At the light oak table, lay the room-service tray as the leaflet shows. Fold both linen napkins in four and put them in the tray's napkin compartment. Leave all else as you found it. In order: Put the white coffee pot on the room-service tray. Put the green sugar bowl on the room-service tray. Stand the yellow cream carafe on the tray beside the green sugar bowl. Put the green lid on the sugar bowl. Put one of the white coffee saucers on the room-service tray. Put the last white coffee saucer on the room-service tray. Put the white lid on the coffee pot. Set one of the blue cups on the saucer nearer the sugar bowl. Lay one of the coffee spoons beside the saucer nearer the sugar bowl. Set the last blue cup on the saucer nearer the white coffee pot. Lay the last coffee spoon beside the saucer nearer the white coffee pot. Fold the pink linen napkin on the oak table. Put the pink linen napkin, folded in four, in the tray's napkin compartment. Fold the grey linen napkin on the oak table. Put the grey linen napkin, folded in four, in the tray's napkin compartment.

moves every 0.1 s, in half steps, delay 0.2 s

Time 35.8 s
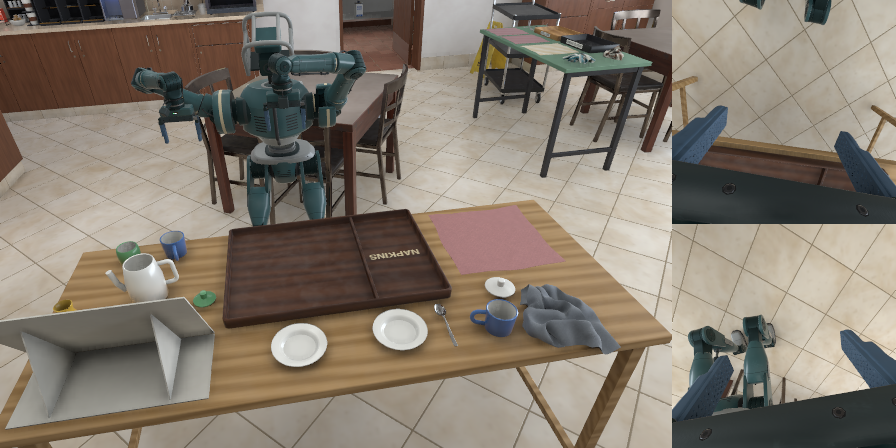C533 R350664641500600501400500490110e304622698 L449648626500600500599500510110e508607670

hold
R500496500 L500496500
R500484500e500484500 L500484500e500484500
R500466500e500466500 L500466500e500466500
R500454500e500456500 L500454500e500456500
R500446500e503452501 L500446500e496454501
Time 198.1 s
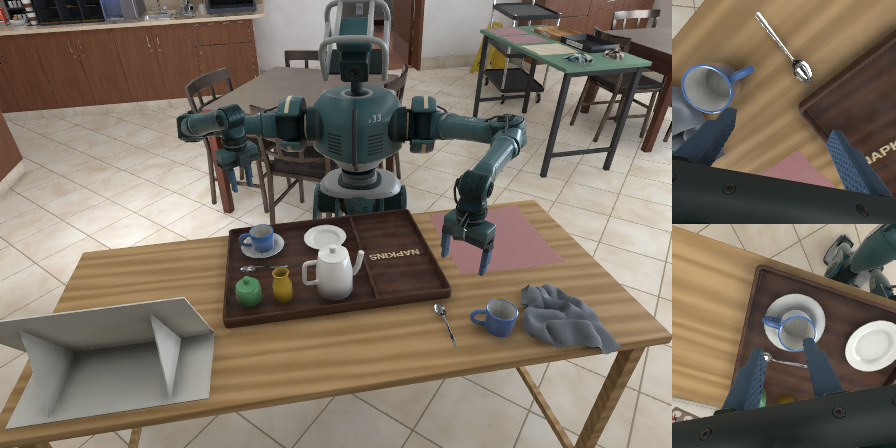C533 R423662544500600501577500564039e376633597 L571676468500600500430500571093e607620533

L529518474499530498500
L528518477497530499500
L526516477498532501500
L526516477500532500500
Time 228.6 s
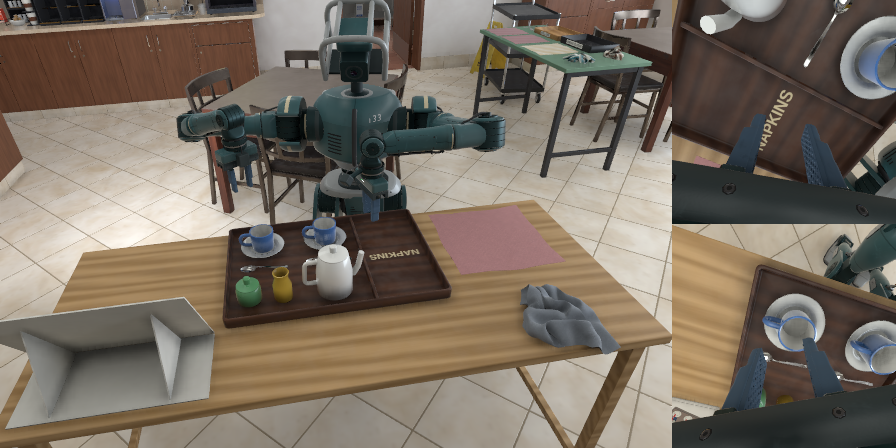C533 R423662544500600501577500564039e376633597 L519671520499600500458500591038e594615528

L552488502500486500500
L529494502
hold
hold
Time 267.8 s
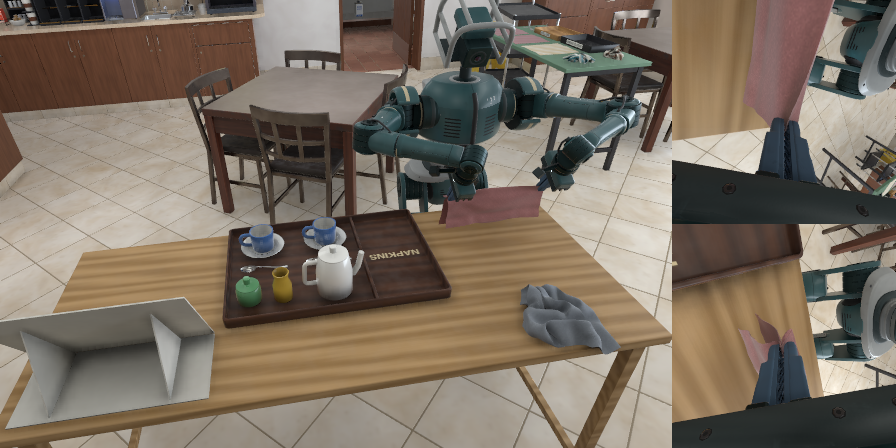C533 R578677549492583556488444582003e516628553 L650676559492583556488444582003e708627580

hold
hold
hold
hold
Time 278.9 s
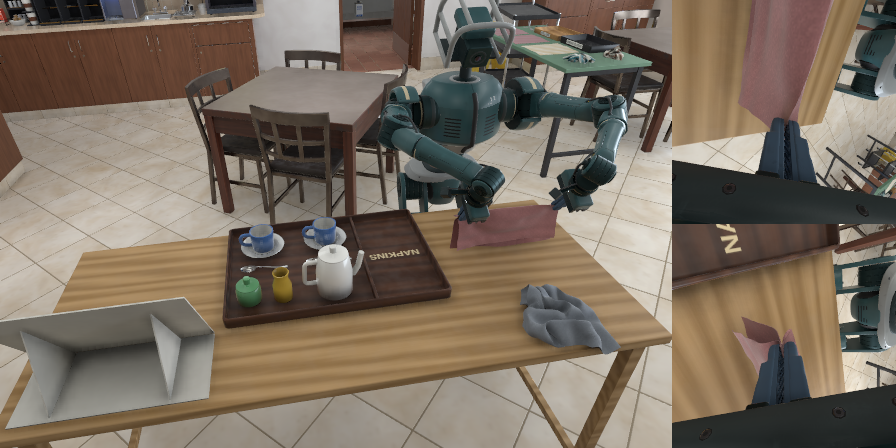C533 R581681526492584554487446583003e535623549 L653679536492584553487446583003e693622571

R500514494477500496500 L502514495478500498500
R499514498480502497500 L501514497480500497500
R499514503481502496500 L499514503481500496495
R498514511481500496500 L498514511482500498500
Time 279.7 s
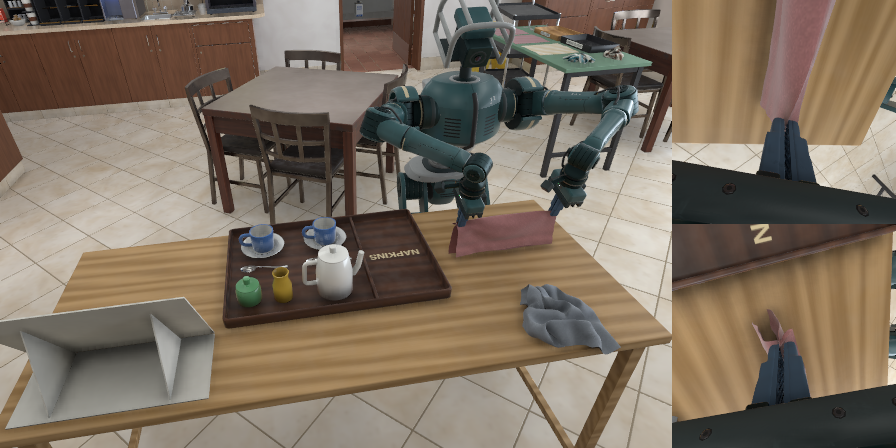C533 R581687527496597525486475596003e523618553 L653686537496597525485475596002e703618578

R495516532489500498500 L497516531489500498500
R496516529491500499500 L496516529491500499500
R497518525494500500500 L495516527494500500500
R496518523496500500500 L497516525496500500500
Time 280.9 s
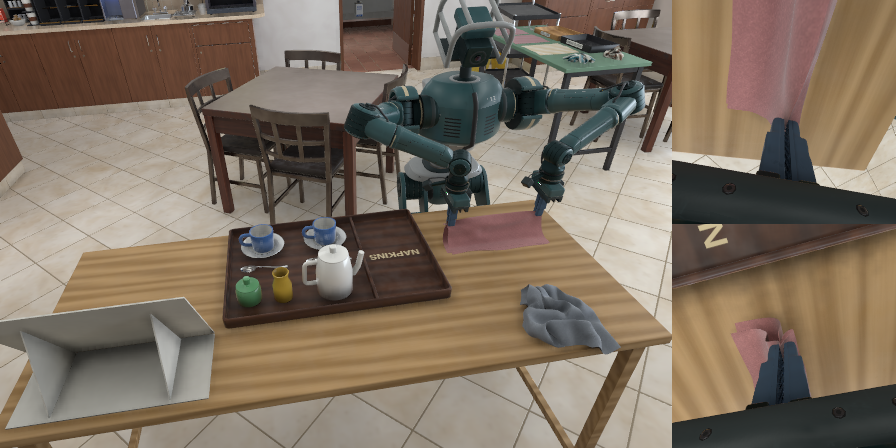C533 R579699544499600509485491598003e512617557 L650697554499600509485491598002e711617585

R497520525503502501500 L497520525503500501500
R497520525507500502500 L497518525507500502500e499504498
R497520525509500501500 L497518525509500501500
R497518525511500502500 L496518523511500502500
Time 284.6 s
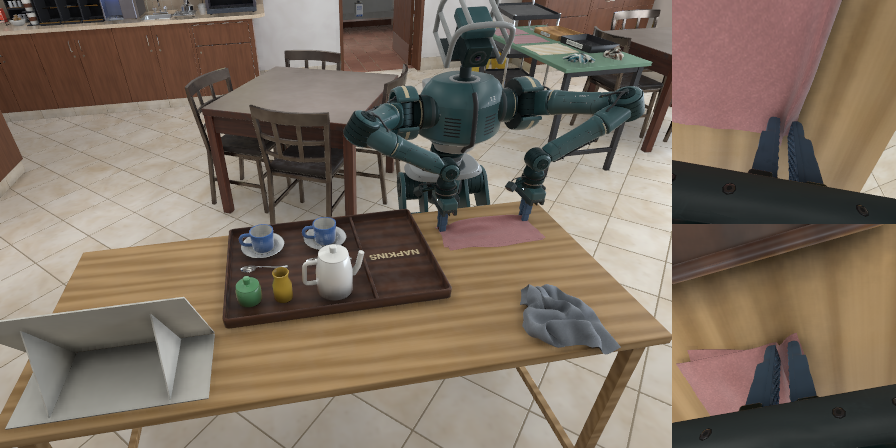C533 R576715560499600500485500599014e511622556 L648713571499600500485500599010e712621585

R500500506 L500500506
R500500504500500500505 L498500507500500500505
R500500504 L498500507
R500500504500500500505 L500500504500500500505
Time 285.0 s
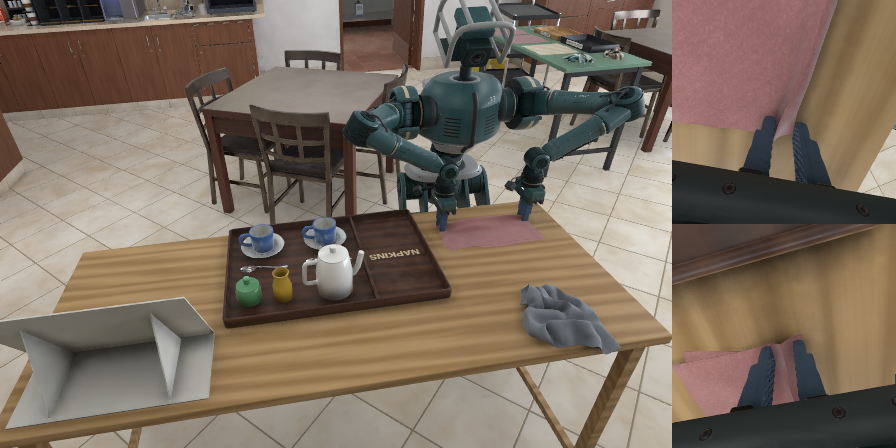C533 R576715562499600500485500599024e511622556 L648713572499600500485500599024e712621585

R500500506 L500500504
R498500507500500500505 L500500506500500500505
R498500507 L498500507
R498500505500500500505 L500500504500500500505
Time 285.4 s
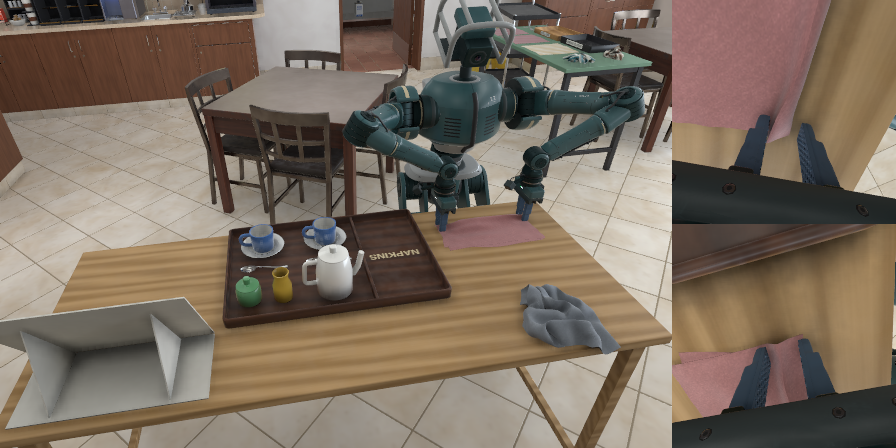C533 R576714563499600500485500599034e511622556 L648713573500600500485500599034e712621585

R500500504e506494500 L500500504
R500500504 L500500504
L500500504
hold
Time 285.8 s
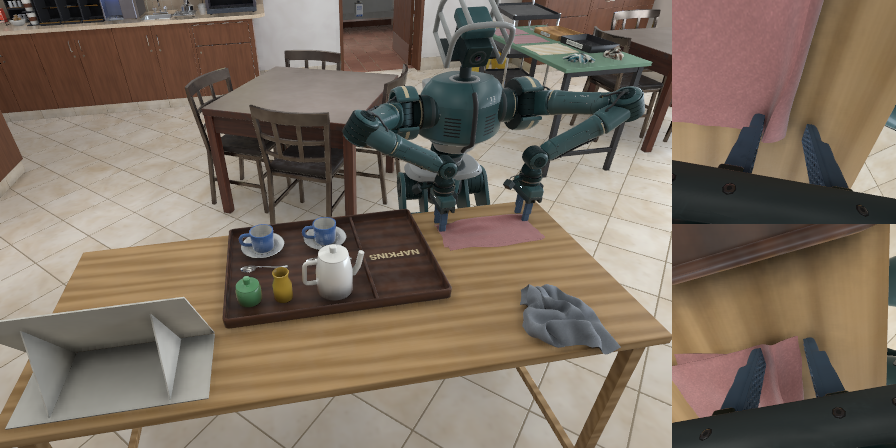C533 R576715564499600500485500599040e511622557 L647713574500600500485500599039e712621585

L500500500
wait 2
R500492500 L500490500
R500482500 L500480500
R501470502 L500472500
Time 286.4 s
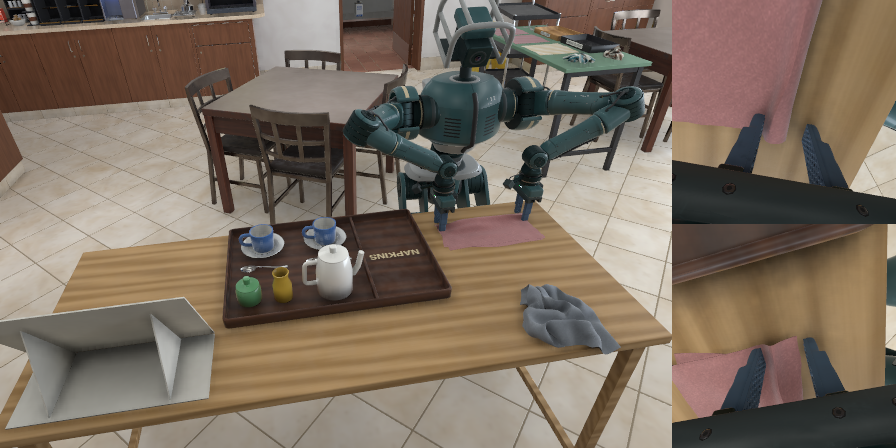C533 R576714564499600500485500599040e511621557 L647713574500600500485500599039e713622585

R501466502502500499500 L500468500
R500470500 L500470500e499476509
R500476500 L500476500
R499484498500496500500 L499484498501496497500
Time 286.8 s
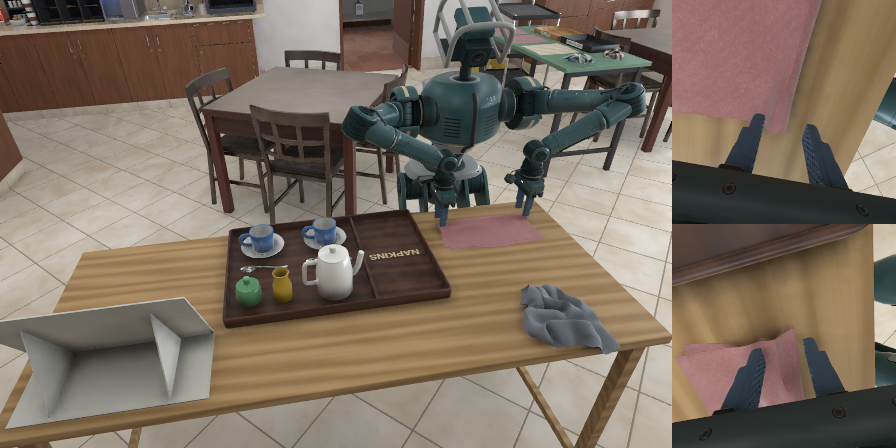C533 R576709564500600500485500599040e509618558 L647707574499600500485500599039e714619587

R500492496500492500500 L499492496501492497500
R503496492500486500500 L496496491500486500500
R505496492500480500500 L498496488500480500500
R507496489500476500500 L498496488500474500500
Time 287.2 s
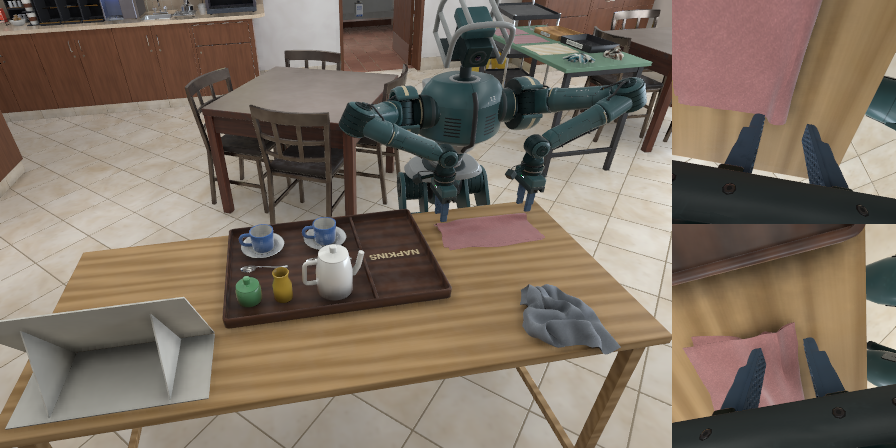C533 R576705564500600501482499598040e508617559 L647703574501600500482500598039e713615588

R506496487500472500500 L497496486500470500500
R508496486500468500500e507494497 L497498482500468500500
R509496484498464501500e509492496 L497498480500466500500
R509496484498462501500e509496496 L495498481500462500500
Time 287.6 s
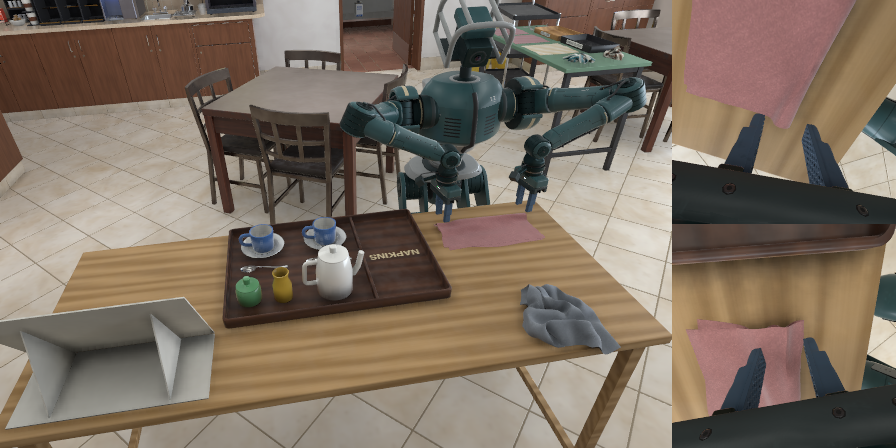C533 R577704562500600501465499594040e509616559 L647702571500600500464500593039e712615587

R509498484500462500500e507500495 L495498481500462500500
R510498481500462500500e507500495 L496498478500462500500
R510498481500462500500e509502495 L494498479500464500500
R511500483500464500500e509502495 L495500481500466500500
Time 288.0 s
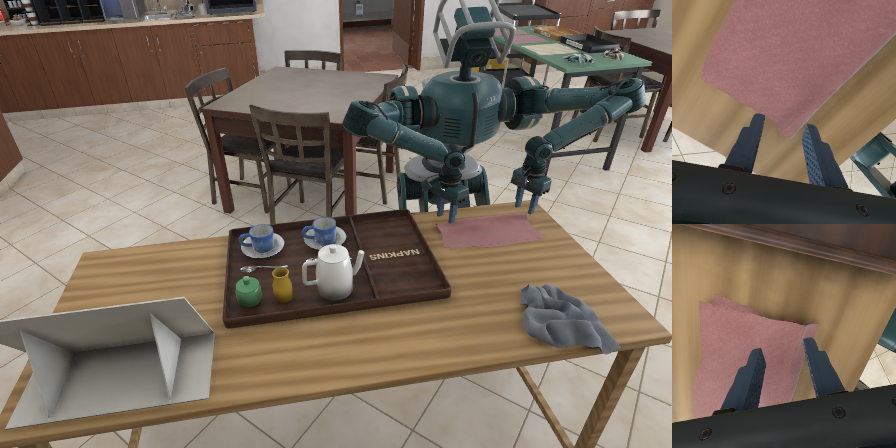C533 R579703558500600500441499580040e511616558 L646702567500600501440500580039e711615586

R511500483499468498503 L494500479499466498503
R511500483500470500500 L493500481500468500500
R513500482500470500500 L492500479500470500500
R517502483498470501500 L490502478500470500500
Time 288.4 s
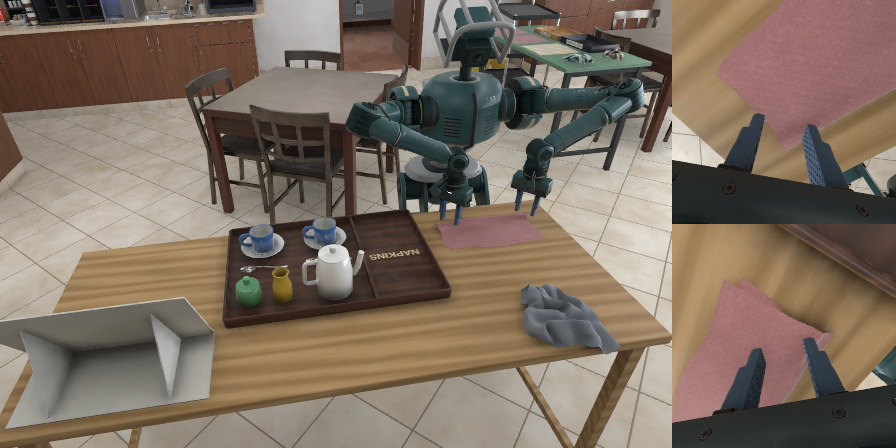C533 R581703554500600501421500562041e513616557 L645702563500600501421500561042e709615584

R519504482498470501500 L486504475500470500500
R520504480500468500500 L486506473500470500500
R522506479499468498500 L486506473500468500500e477498483
R522506479499468498500 L484508474500468500500
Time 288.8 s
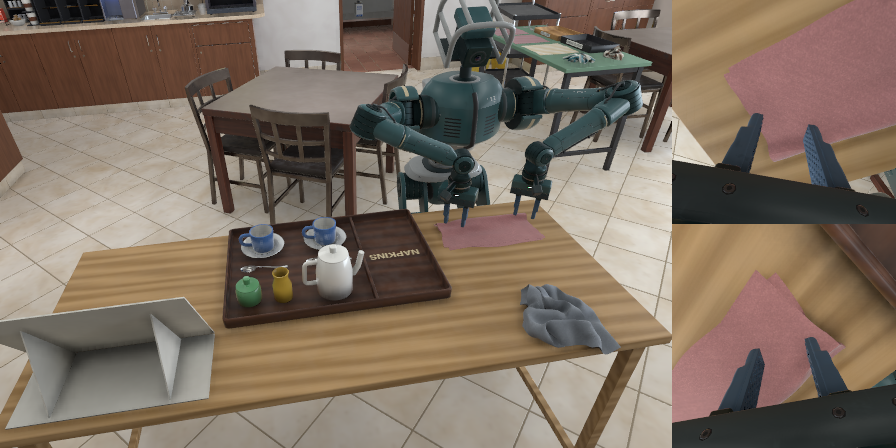C533 R584704550499600500409499542043e517617555 L642702558500600501409500542042e706616581

R523508481500468500500 L484508474497468499500
R521510483500470500500 L485510478498470501500
R518510485500472500500 L486512480500472500500
R514510486500474500500e517504494 L487512483500474500500
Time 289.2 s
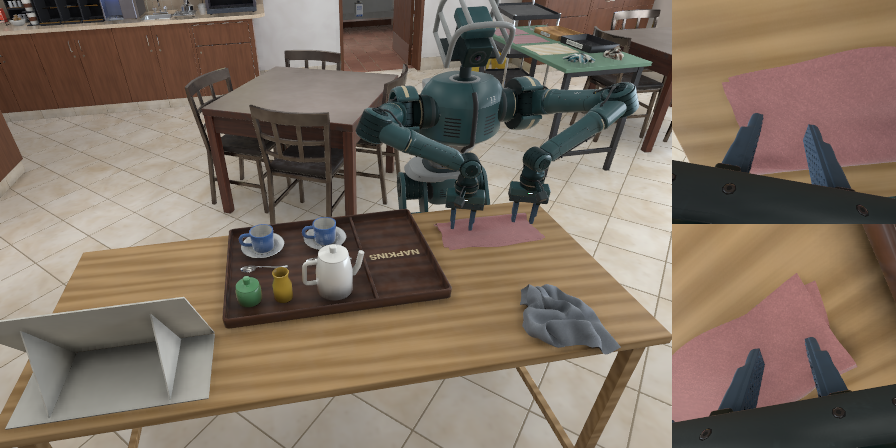C533 R589705546500600500402500519043e521619553 L639704552500600500402500518042e701616578

R511512489498476501500 L491512488500476500500
R507514495497478499500 L496514495500478500500
R504516499499482498500 L499516498500482500500
R499520498500486500500 L499520498500486500500
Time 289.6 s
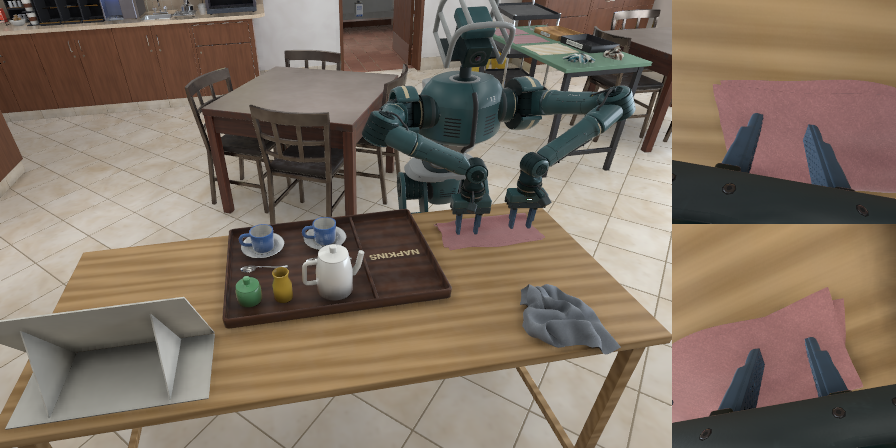C533 R592708543499600500400499499043e525621551 L636706549500600500400500498042e698618575

R500520500500490500500 L500520500500490500500
R500518500500492500500 L500518500500492500500
R500514500 L500512500
R500508500500498500500 L500506500500498500500
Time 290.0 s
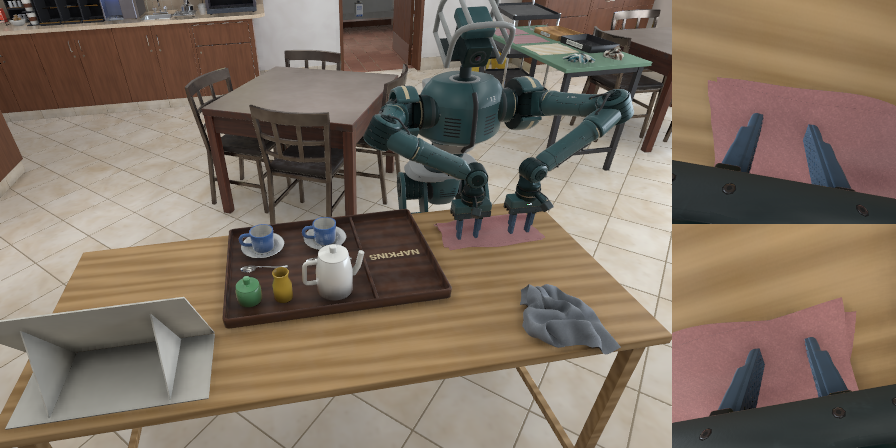C533 R593712543500600500401500487043e526623550 L636710548500600501401500487042e697620574

L500502500
hold
hold
hold
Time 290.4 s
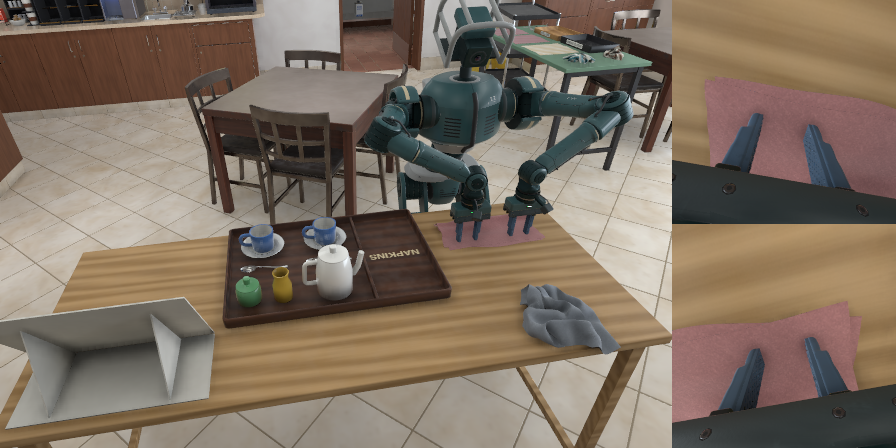C533 R593713543500600500401500485043e526625550 L636712548500600501401500485042e697621573

R500500500 L500502500
R500502500
L500502500
R500504500 L500502500
L500504500
R499502496 L501504497
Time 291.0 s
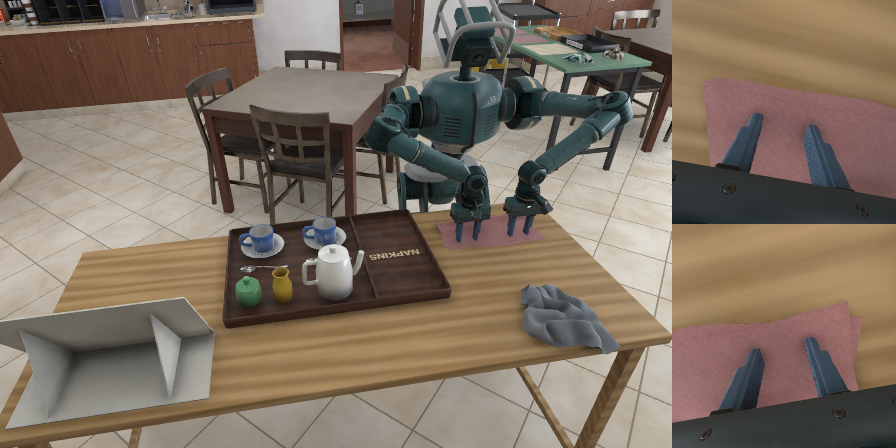C533 R593714543500600500401500485043e526625550 L636712548500600501401500485042e697621573

R501502491 L501502491
R502504489 L502502489
R502504489 L502502489
R502502489 L501504487
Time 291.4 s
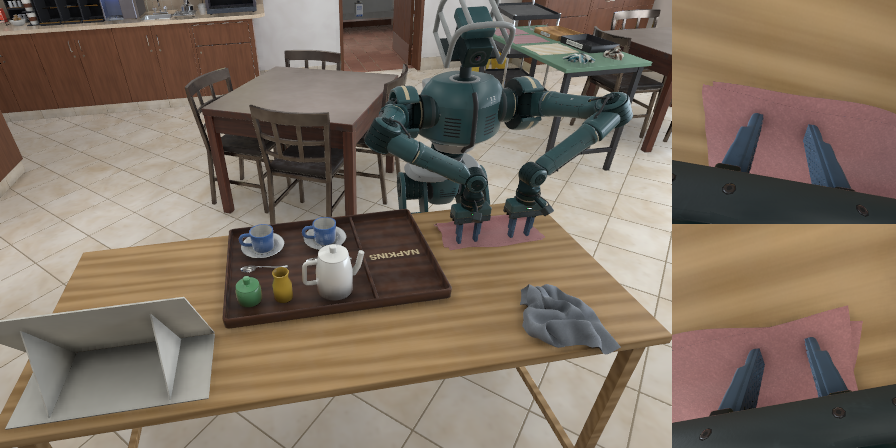C533 R593714541500600500401500485043e526625550 L636713547500600501401500485042e696621573

R501502487 L501504487
R501504487 L501502487
R504504488 L501504487
R503504486 L501504487
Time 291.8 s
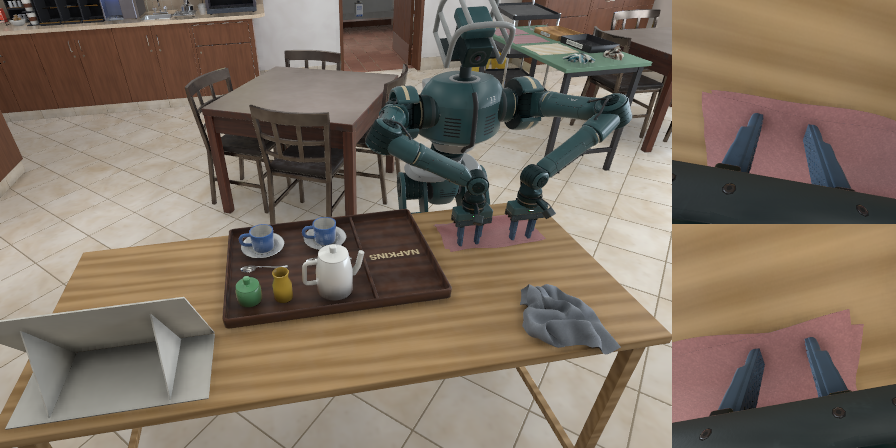C533 R593715539500600500401500485043e527626550 L637713544500600501401500485042e696622573

R501502487 L503502486
R501502487 L503502486
R501502487 L502502489
R501502487 L502502489
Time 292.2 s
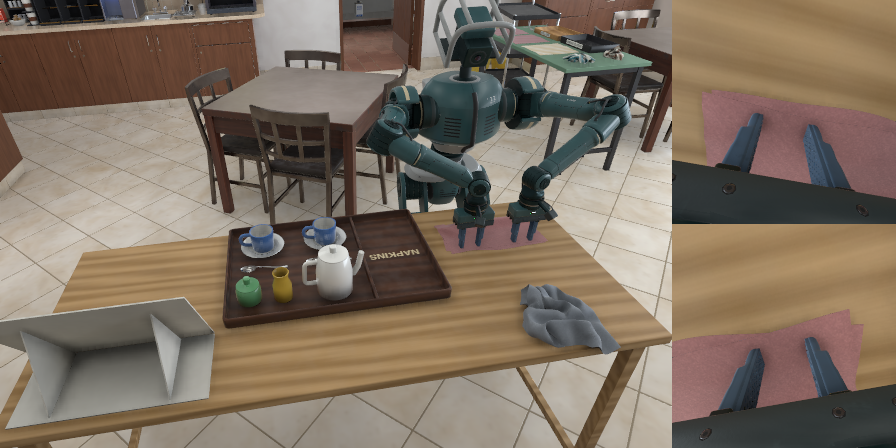C533 R594715536499600500401499485043e528627549 L637713541500600501401500485042e695623572

R503502486 L503502486
R503502486 L503502486
R501502487 L501502487
R502502489 L500502489
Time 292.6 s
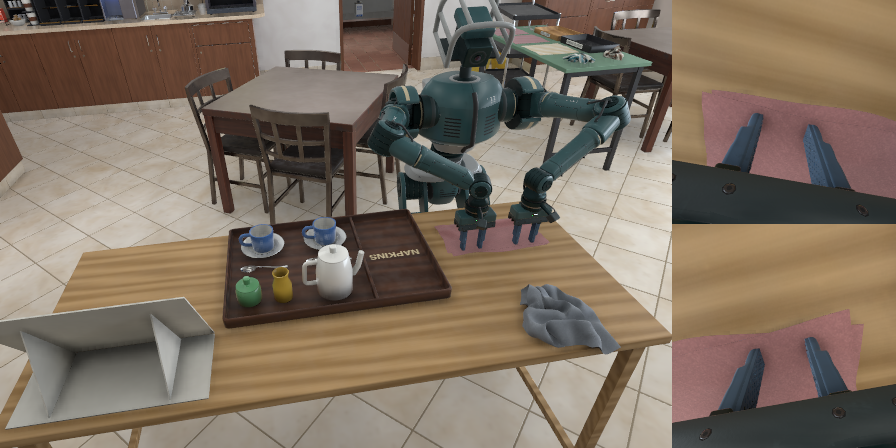C533 R594715533499600500401499485043e528627549 L638713539500600501401500485042e695624572

hold
hold
hold
R500494500 L502496499498500501500
R500486500 L502488499
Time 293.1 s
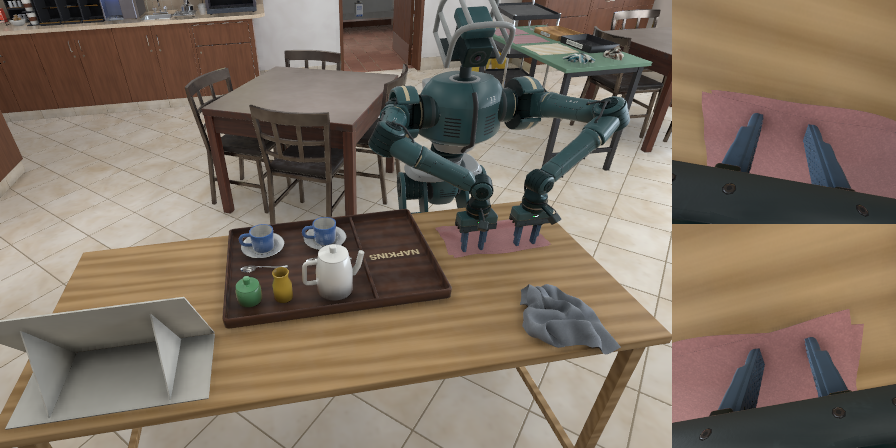C533 R594715532500600500401499485043e529628549 L638713537500600501401500485042e695624572

R499476503 L500480500
R498472507 L498478501
R499476520499500498500 L497480497
R501482536497500499500 L494484496502500499500
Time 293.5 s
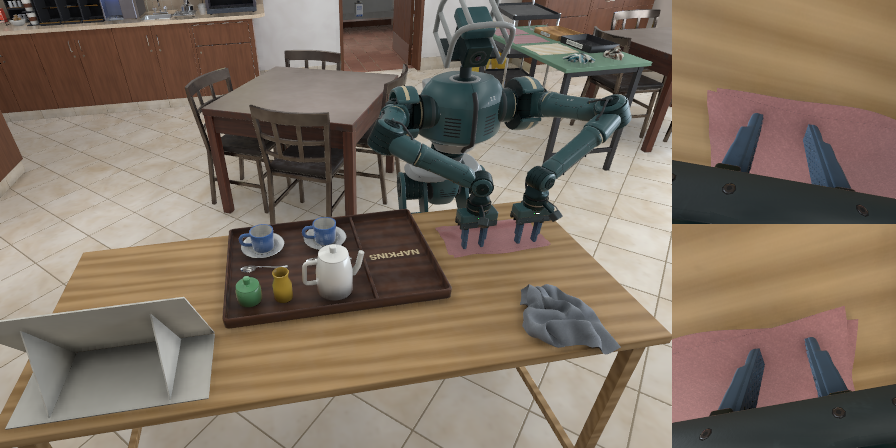C533 R594711532500600500401500485043e528626549 L638710537500600500401500485042e695623572

R500484558496500500500 L489488493504500500500
R500486575493500498500 L486490492504500500500
R501488583491500499500e502474506 L483492489506500500500
R504492578491500499500e510476503 L479494491507500502500
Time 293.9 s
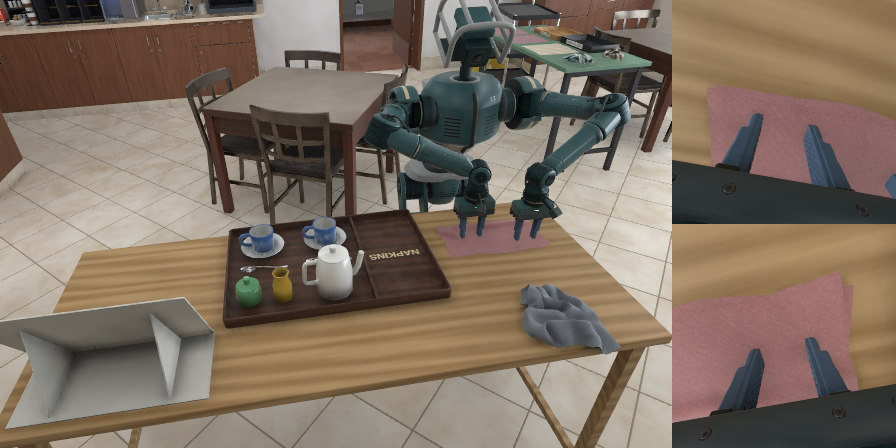C533 R594707542501600497401500485043e526623551 L636707536499600502401500485042e694621572

R507496559e517484500 L477496491505500502500
R513500540497500499500e520494497 L476498494504500500500
R521502526496500500500 L471502498504500500500
R529504521 L470504499504500500500
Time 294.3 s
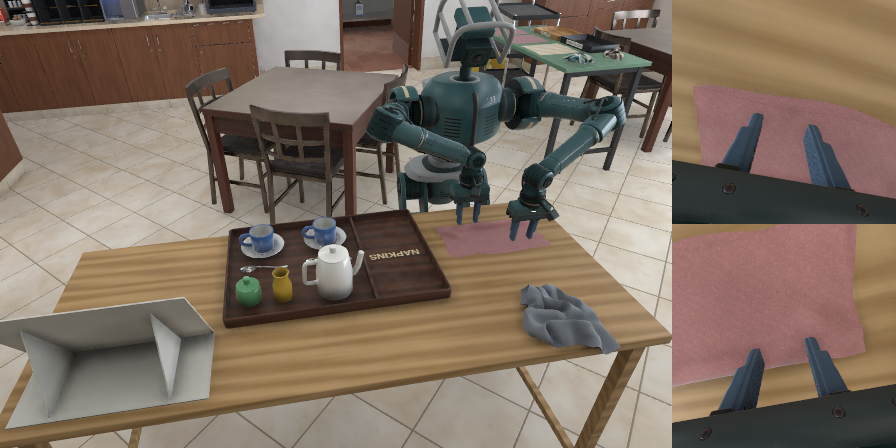C533 R596706556501600492401500485043e527618551 L632706534499600506401500485042e691622570

R537506518498500501500 L467506498504500500500
R544510513497500499500 L464508496
R545512513 L464510496503500501500
R544512509 L465510498503500501500
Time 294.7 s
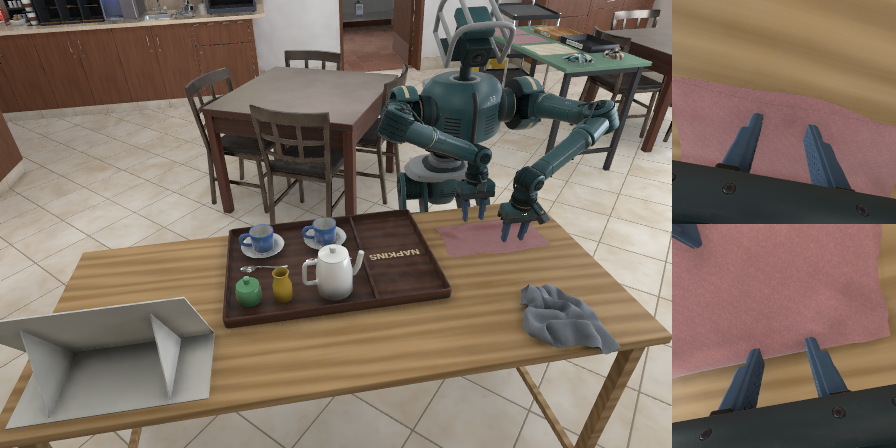C533 R602707561501599489401500485043e535618550 L625707534498600510401500485042e685624567

R536510505 L471508498
R525508503 L480506499
R513504501 L489502500
hold
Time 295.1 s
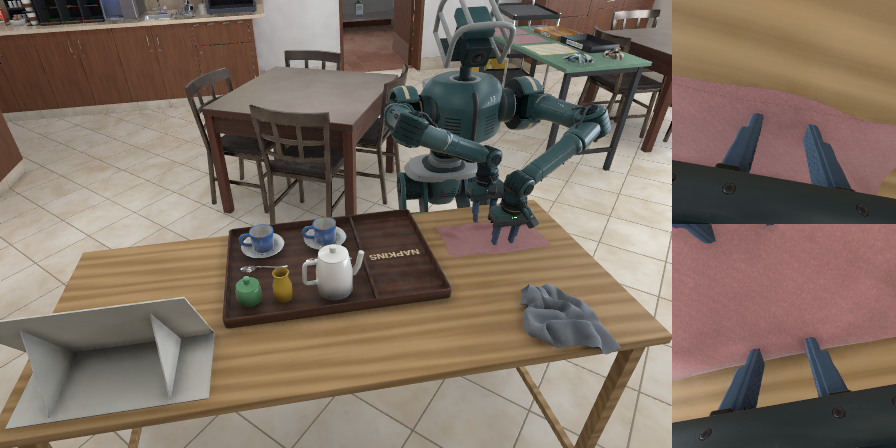C533 R611709562502599488401500485043e545621548 L618709533498599511401500485042e678627565

L500500500502500499500
R500500500
hold
hold
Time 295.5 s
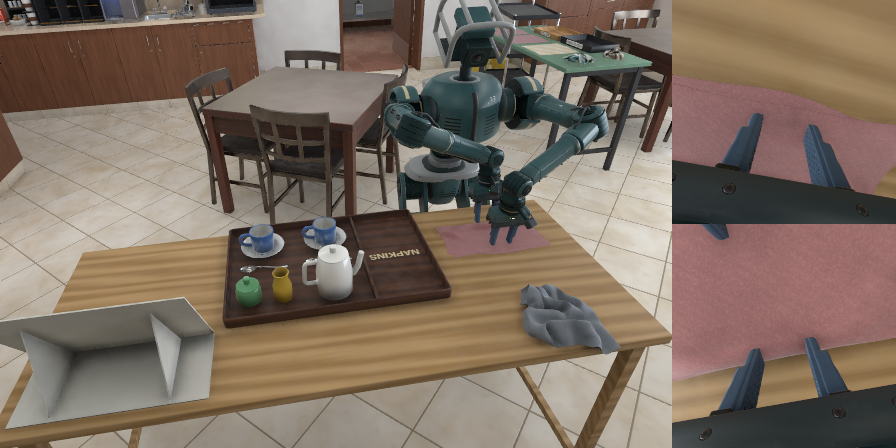C533 R612709562502599488401500485043e547621548 L617709533498599512401500485042e677627564

R497504499 L500502500
R497506497 L500506500
R495508498 L500508500
R494512496498500501500 L502508499
R492514497 L502510499
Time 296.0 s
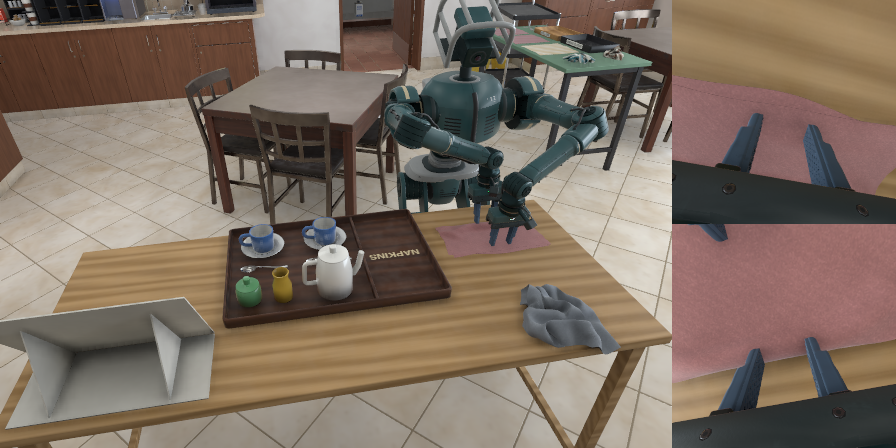C533 R612710562502599488401500485043e546622548 L617710533498599512401500485042e677628564

R492512497 L502510499
R495508498 L500508500
R497506499 L500506500
hold
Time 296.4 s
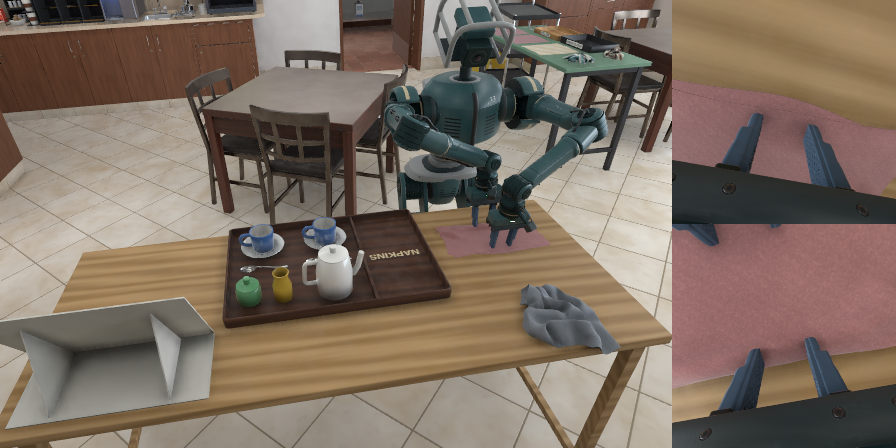C533 R610713561502599488401500485043e546623548 L618712533498599512401500485042e677629564

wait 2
R499502498
L500504500
R500504500 L498506501
R500506500 L499508503
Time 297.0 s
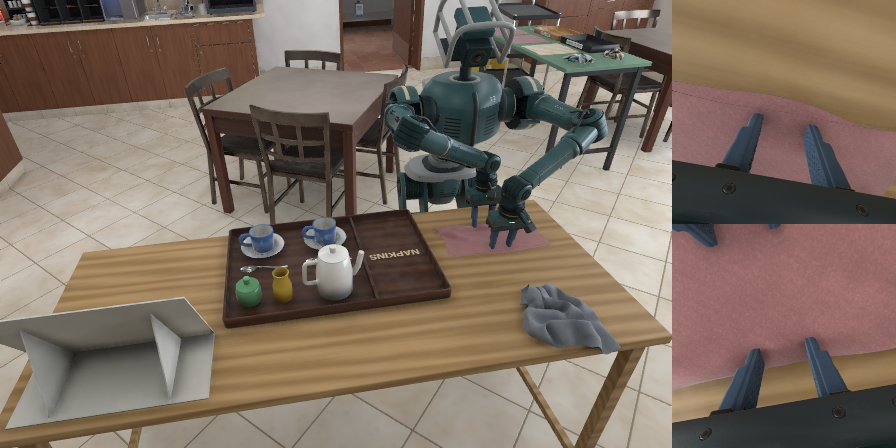C533 R610713561502599488401500485043e545624548 L618712533498599512401500485042e677629564

R500506500 L501508502
R500506500 L501508502
R501506497
R499508498
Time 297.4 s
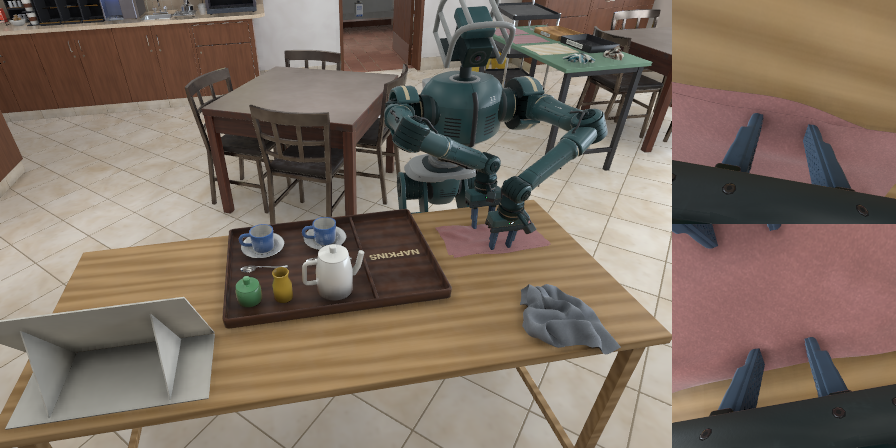C533 R610714561502599488401500485043e546624548 L617713533498599511401500485042e677630564

R500508500500500500497 L501508502501500502497
R500506500
hold
R500504500500500500497 L501506502502500499500
hold
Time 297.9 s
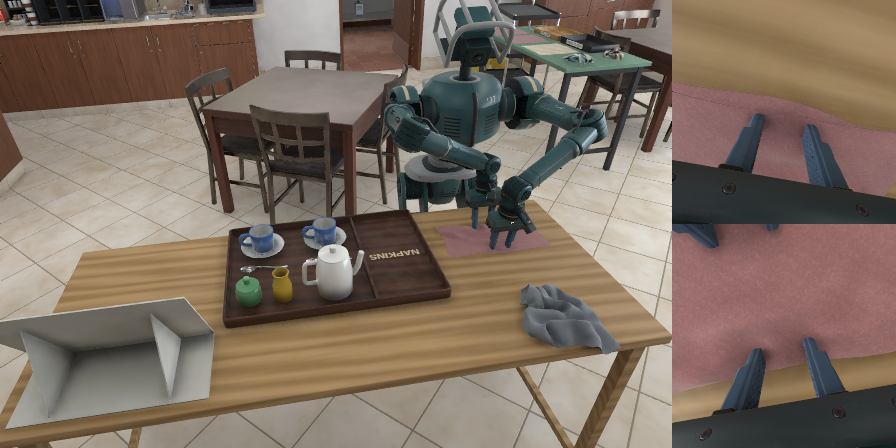C533 R610715561501599487401499485040e546624548 L618713533498599511401499485040e677630564

hold
R500506500
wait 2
R500504500501500497503 L501508502
hold
R500506500
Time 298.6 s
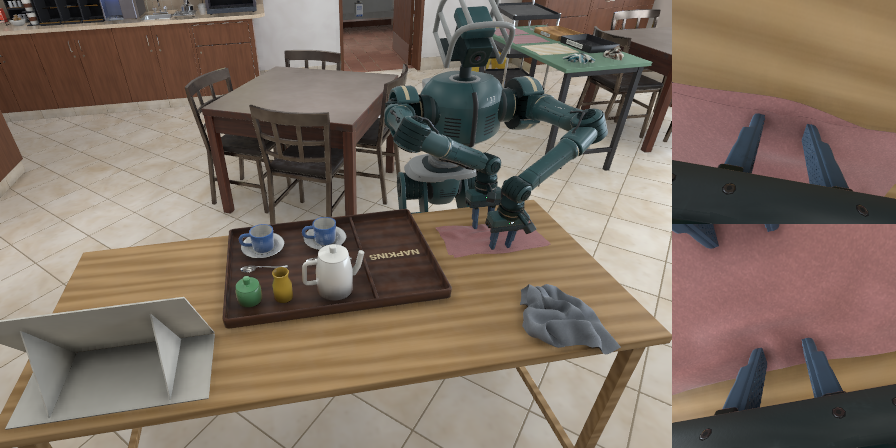C533 R610715561501599487401499485038e546624548 L618713533498599511401500485040e677630564

R500506500500500500497 L501506502
hold
hold
hold
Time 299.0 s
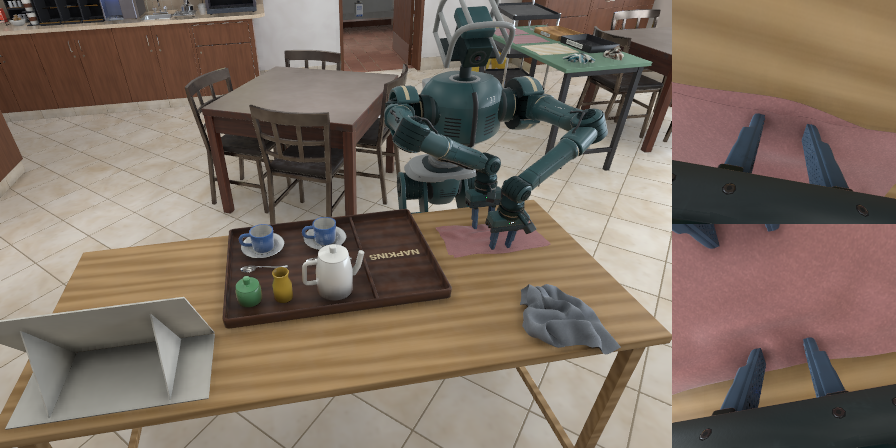C533 R610715561502599487401500485038e546624548 L618713533498599511401500485040e677630564

hold
L501508502
R500506500502500499503
hold
L501506502
R500504500500500500497
R500506500
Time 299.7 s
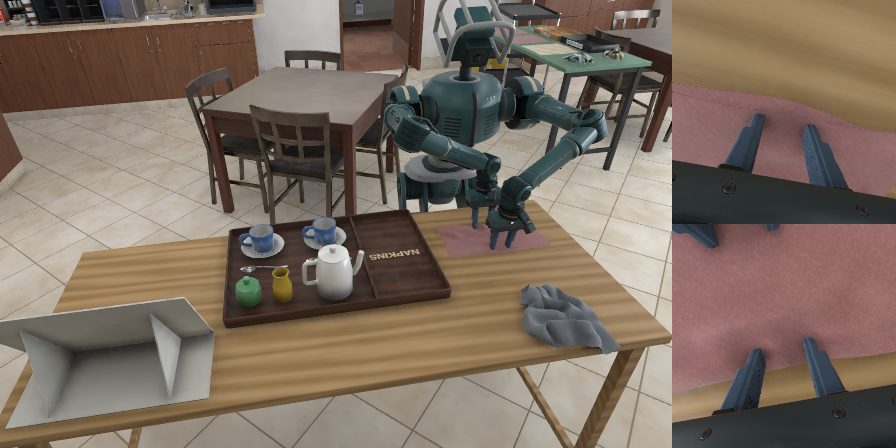C533 R610715561501599488401500485041e546624548 L618713533498599511401500485040e677630564

L501508502
hold
L501506502
hold
R500506500499500498503
hold
R500504500 L501508502
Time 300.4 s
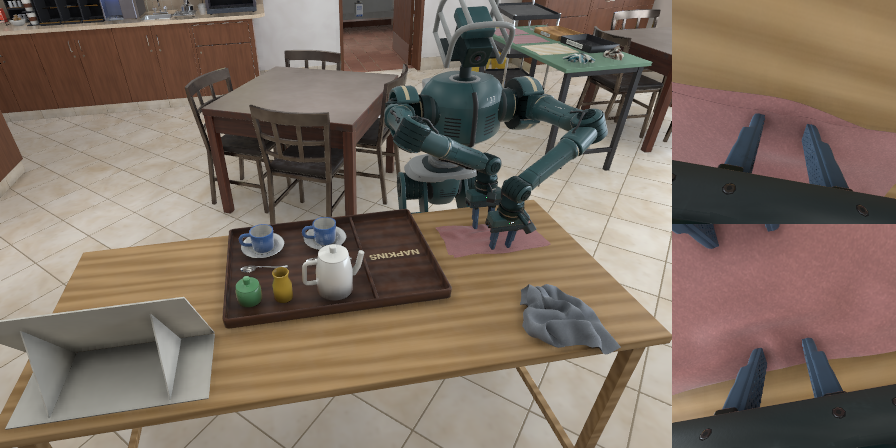C533 R610715561501599488401499485038e546624548 L618713533498599511401500485040e677630564

R497506499502500499497
hold
R500506500 L501506502
hold
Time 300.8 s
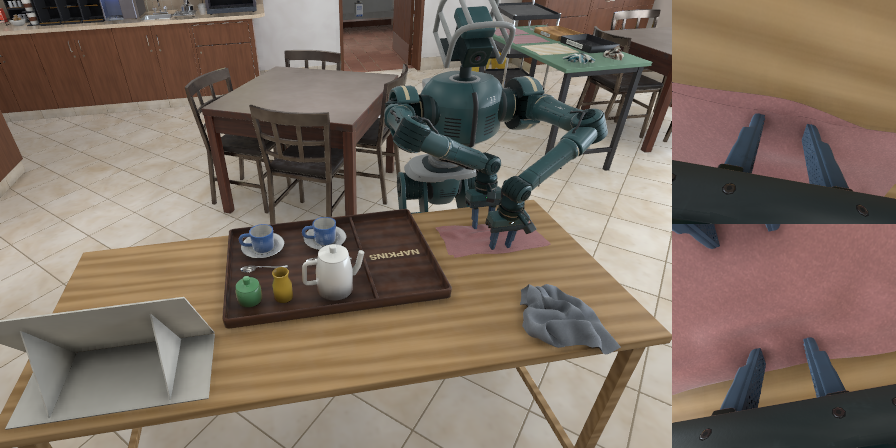C533 R610715561502599487401500485038e546624548 L618713533498599511401500485039e677630564

hold
L501508502
R500504500500498500503
hold
R500506500 L501506502
R500506500499500498497
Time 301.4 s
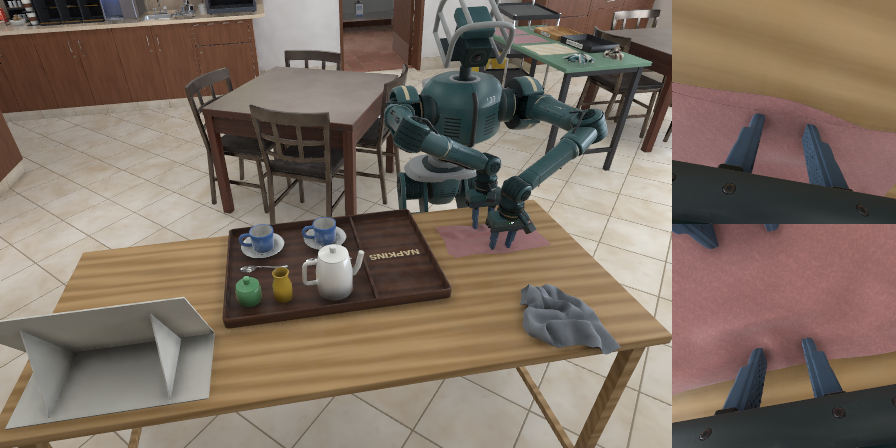C533 R610715561501599488401499485039e546624548 L618713533498599511401500485040e677630564

hold
hold
L501508502
hold
